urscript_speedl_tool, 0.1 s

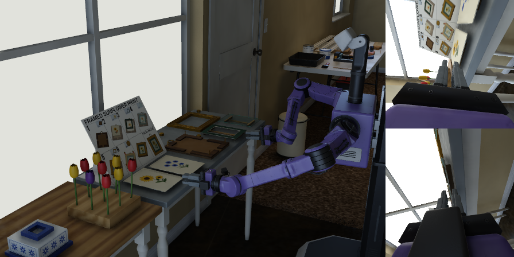R 295 860 2321, -88 15 46, 13 99 -7, 14. L -23 831 1733, -90 6 42, 4 100 -6, 15. Base. Camera 881, 0 34 94, 100 0 0

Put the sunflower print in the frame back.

speedl(in_tool([0.000, 0.000, 0.000, 0.00, 0.00, 0.00]), a=5) # right
rq_move(217) # right
speedl(in_tool([-0.012, 0.050, 0.045, -0.18, 0.14, -0.06]), a=5) # left
rq_move(216) # left
set_base([0.000, 0.000, 0.00])
